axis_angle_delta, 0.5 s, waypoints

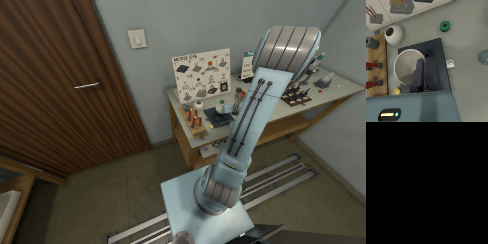R 428 -283 79, 78 3 -63, -1 -100 -7, 6. Base. Camera 11 158 601, 59 -22 -78, -35 -94 0

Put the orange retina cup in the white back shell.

position: 0.1 -0.5 1.4; rotation: 0.51 -0.64 -0.57 0.1; gripper: 1.6
base: 0.0 -0.1 0.0
